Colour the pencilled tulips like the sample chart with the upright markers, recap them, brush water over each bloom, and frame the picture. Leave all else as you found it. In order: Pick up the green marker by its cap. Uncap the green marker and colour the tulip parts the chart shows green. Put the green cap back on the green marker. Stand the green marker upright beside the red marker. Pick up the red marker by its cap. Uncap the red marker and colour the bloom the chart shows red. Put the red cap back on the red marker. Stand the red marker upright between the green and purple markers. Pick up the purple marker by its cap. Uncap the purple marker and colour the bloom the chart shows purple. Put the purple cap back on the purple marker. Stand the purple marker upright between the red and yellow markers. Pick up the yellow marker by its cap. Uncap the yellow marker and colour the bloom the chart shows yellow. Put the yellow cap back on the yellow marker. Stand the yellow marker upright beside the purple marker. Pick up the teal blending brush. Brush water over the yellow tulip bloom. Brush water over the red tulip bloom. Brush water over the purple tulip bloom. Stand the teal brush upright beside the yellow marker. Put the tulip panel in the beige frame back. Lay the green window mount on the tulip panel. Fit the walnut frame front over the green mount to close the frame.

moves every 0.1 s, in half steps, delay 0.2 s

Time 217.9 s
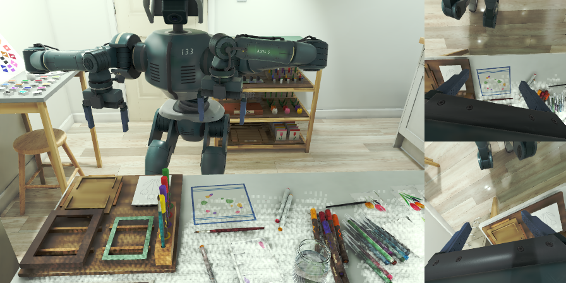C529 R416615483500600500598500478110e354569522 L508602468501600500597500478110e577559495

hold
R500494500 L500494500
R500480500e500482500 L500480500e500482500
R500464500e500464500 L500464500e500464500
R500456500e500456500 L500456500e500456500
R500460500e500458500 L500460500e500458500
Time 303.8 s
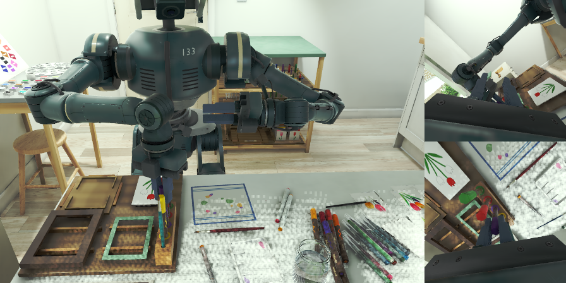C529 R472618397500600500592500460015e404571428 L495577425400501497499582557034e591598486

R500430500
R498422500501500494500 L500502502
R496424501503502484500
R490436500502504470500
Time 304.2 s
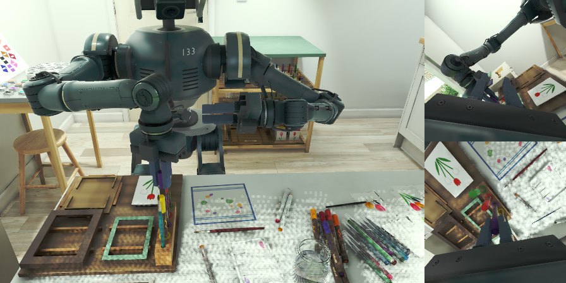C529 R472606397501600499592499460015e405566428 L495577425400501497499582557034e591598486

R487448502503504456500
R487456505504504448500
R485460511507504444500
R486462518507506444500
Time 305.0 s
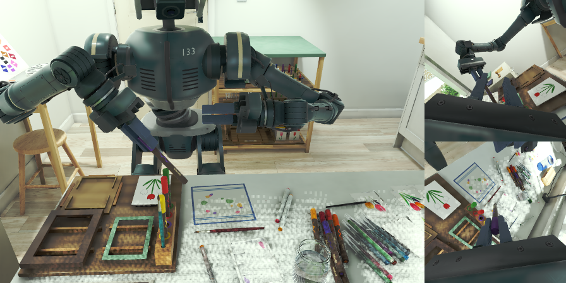C529 R467585402563577502569445453015e378574435 L495578426400501497499582557034e591598486

R490482551509502443500
R489484553507502444500e443566570
R487484553507502444500
R488482551509502447500
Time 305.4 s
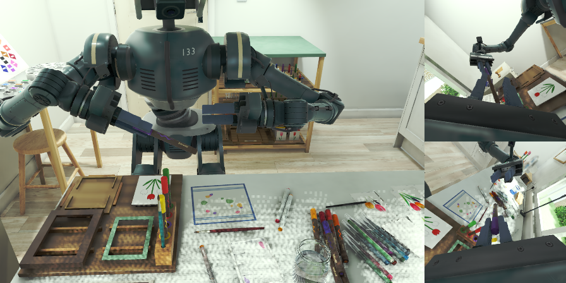C529 R465581411587549504544426449015e364589447 L495578426400501497499582557034e591598486

R489484547508502451500
R491488535506502462500
R494494521503500476500
R496498509500500488500
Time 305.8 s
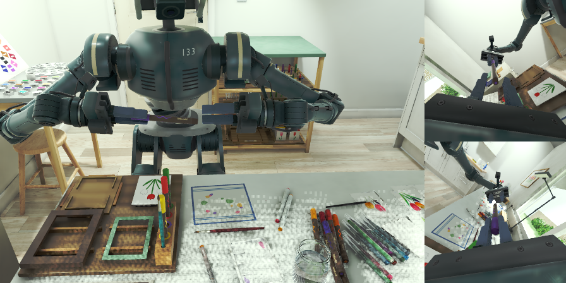C529 R463577423600508504509417444015e356603463 L495578426400501497499582557034e591598486

R499500504
hold
hold
hold
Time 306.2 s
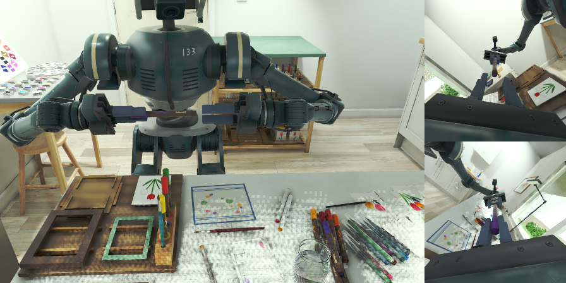C529 R462577425600500504502417444015e356608468 L495578426400501497499582557034e591598486

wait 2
L492498498
L482498498
L462498498
L445498499
L433498499
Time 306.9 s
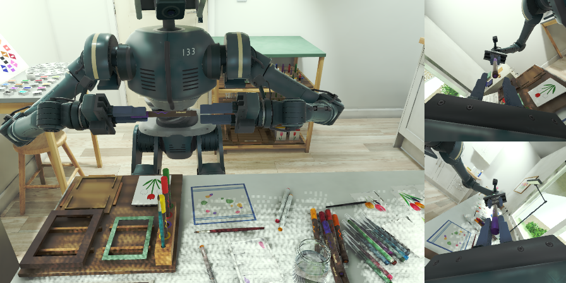C529 R462577425600500504502417444015e356608468 L493577425400501497499582557034e591599485

L429500498
L444500497
L464500499
L484502499
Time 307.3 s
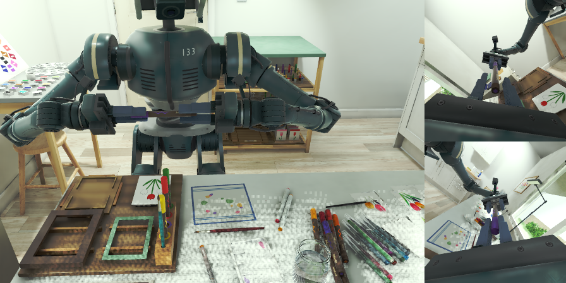C529 R462577425600500504502417444015e356608468 L479577425400501497499582557034e585601476

L494500499
hold
L500500500500500500466
hold
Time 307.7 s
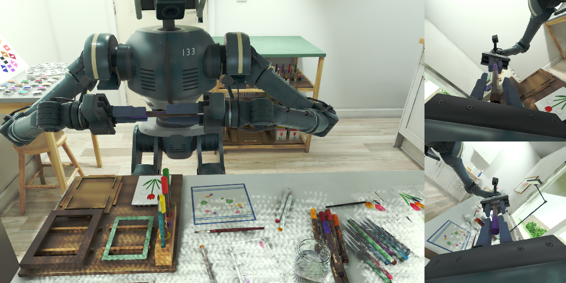C529 R462577425600500504502417444015e356608468 L474577425400501497499582557034e583602473

hold
hold
hold
hold
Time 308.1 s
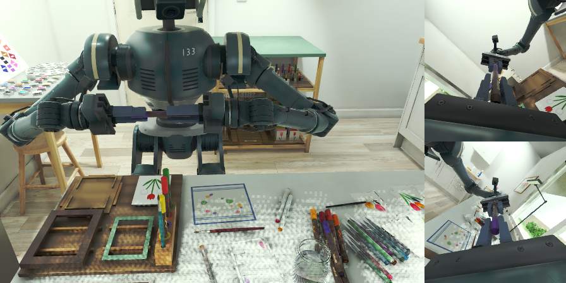C529 R462577425600500504502417444015e356608468 L474577425400501497499582557017e583602473

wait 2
R496500499
R488500500
R472498498
R451500498
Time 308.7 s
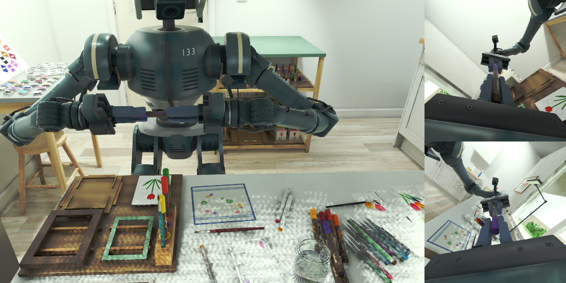C529 R462577425600500504502417444015e356608468 L474577425400501497499582557013e583602473

R427502498500500498500 L500502502498500498500
R405502497 L497506504497502493500
R395502495e458476557 L492514509495506483500
R397502496 L487526514494510470500
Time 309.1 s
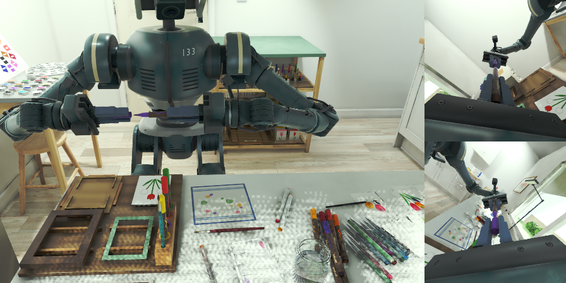C529 R449577425600500503502417444015e351607474 L474577425400502497500583556013e583602473

R415500497 L484536519488512457500
R439500498 L481544523486514448500
R467500500 L481546525486516446500
L483546523486516446500
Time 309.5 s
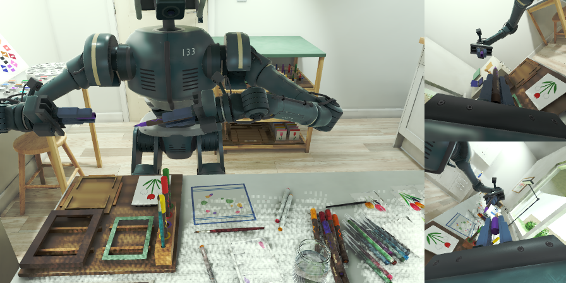C529 R430577424600500504502417444015e344602485 L471584428404527503525583549013e583595468

L485544524486516446500e466444444
R500500498 L485544524486516446500
L485544522484516446500
L487542522485516444500
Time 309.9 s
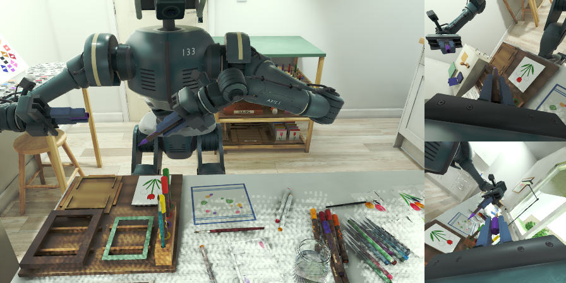C529 R427577424600500504502418444015e343601487 L468594434423563510561570536013e578584457

L489540522487516444500
L490540520486516446500
L490538520486516446500
L490538520486516448500
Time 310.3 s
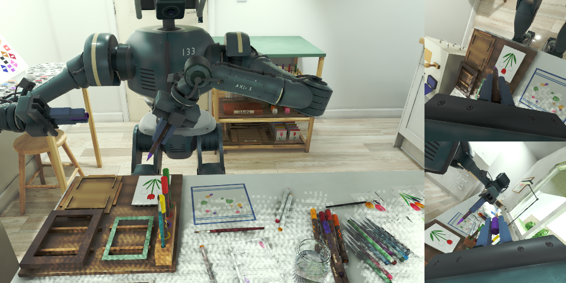C529 R427577424600500504502418444015e343601486 L465603438456589509588542520013e564573444

L491540516487516453500
L493542513489512461500
L496546509493508476500
L497550504496504489500
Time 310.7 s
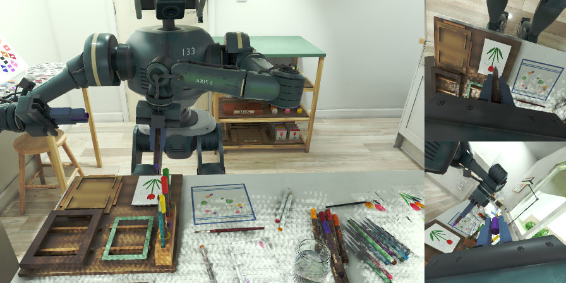C529 R427577424600500504502418444015e343601486 L463612442492600502599508506013e545564436

L500542502
L500526502
L500512500500500500500
hold
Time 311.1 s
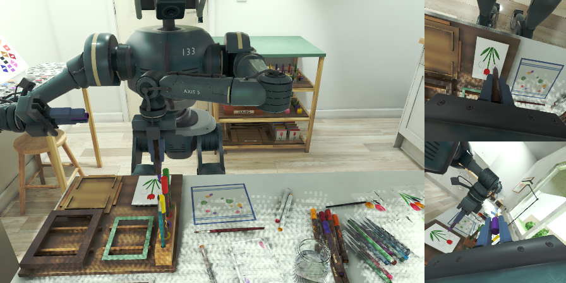C529 R427577424600500504502418443015e343601486 L463621443500600500600500504013e538566434

hold
L500500502
hold
hold
hold
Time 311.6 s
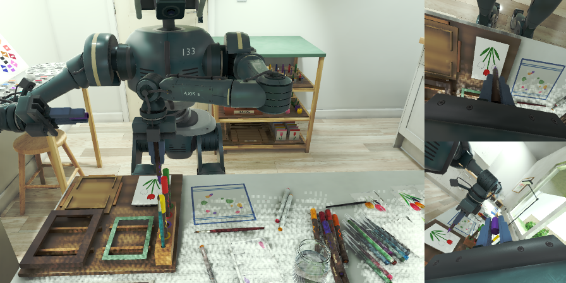C529 R427577424600500504502418443015e343601486 L463622443500600500600500504013e538567434

L500508498e500498500
L500514498
L500512498
L500508500
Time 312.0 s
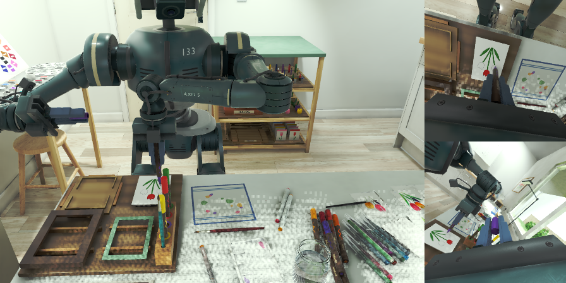C529 R427577424600500504502418444015e343601486 L463623443500600500600500504013e538567434

L500508500
L498510500
L494506499
L490504498
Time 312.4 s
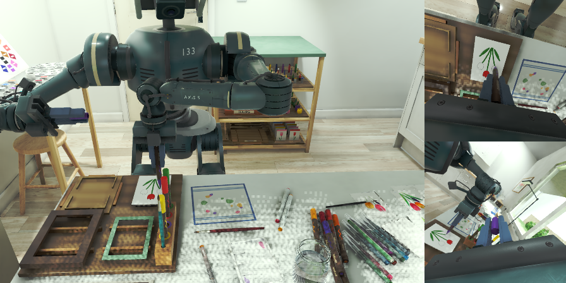C529 R427577424600500504502418444015e343601486 L463625443500600500600500504013e538568434

L489504494
L492504490
L496504489
L498504487
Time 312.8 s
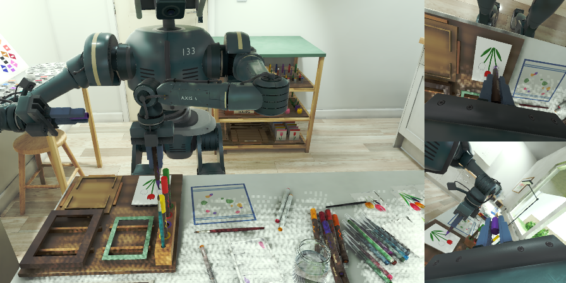C529 R427577424600500504502417444015e343601486 L461625442501600500600499504013e536568434

L501504486
L503504486
L505504487
L507504487
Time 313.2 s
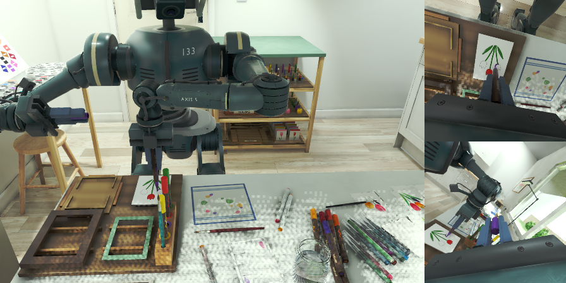C529 R427577424600500504502418444015e343601486 L461625440500600501600500504013e536568434

L506504489
L506504491
L504504499
L503502505
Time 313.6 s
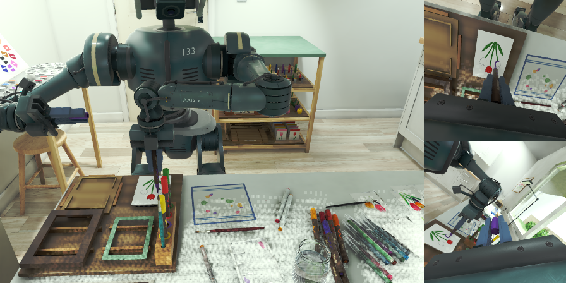C529 R427577424600500504502417444015e343601486 L462625438500600500600500504013e537568434

L503502507
L505504507
L508504502
L509504498
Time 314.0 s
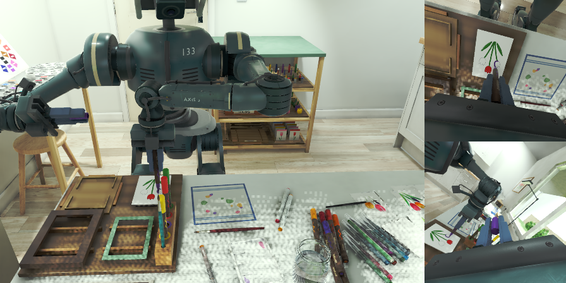C529 R427577424600500504502418444015e343601486 L462625438500600499600500504013e538568434

L507504493
L507504493
L505504497
L501502504
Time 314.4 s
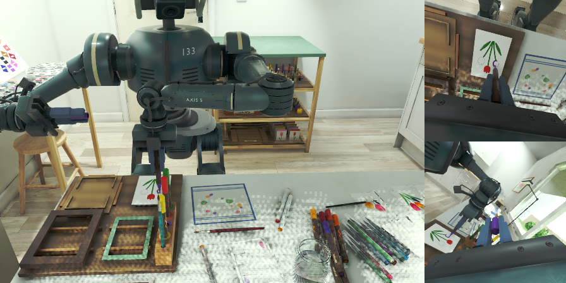C529 R427577424600500504502417444015e343601486 L464625438499600500600501504013e539568434

L500502508
L502502509
L505504507
L507504504
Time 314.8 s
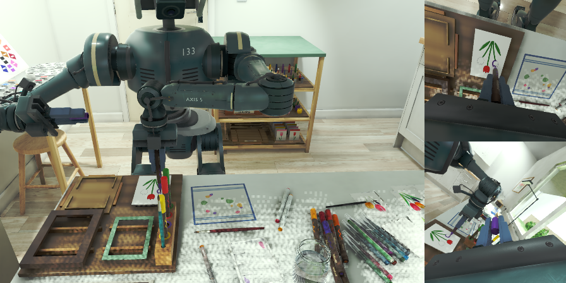C529 R427577424600500504502418443015e343601486 L464625439500600499600500504013e539568434

L508504500
L509504496
L507504497
L502504502
